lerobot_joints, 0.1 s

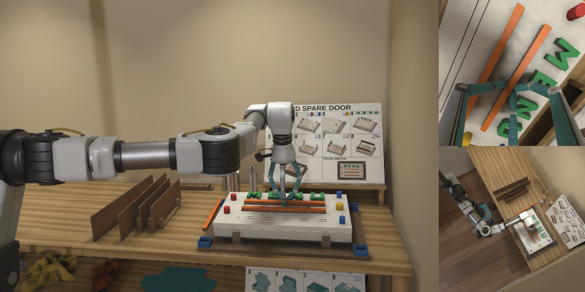R joints 85 82 -79 80 88 -86 -3, 507 -704 88, 12 -1 -99, 99 0 12, 13, tips 0 -19 198, 7 8 197, -7 8 196. Torso joints 320. Base. Camera -784 -809 609, 94 23 -25, 22 -97 -6
{"j1.pos": 85.4, "j2.pos": 82.2, "j3.pos": -78.7, "j4.pos": 79.5, "j5.pos": 87.9, "j6.pos": -86.3, "j7.pos": -2.8, "grip.pos": 8, "thumb_x.pos": 0.0, "thumb_y.pos": -18.7, "thumb_z.pos": 198.0, "index_x.pos": 6.6, "index_y.pos": 7.6, "index_z.pos": 196.7, "middle_x.pos": -6.8, "middle_y.pos": 7.6, "middle_z.pos": 196.3, "t1.pos": 320.3, "forward.pos": 0.0, "left.pos": 0.0, "turn_left.pos": 0.0}

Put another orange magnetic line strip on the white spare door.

{"j1.pos": 85.4, "j2.pos": 82.2, "j3.pos": -78.7, "j4.pos": 79.5, "j5.pos": 87.9, "j6.pos": -86.2, "j7.pos": -2.8, "grip.pos": 19, "thumb_x.pos": 0.0, "thumb_y.pos": -26.0, "thumb_z.pos": 198.4, "index_x.pos": 19.6, "index_y.pos": 11.6, "index_z.pos": 198.7, "middle_x.pos": -18.8, "middle_y.pos": 11.6, "middle_z.pos": 198.3, "t1.pos": 320.3, "forward.pos": 0.0, "left.pos": -0.2, "turn_left.pos": 0.0}
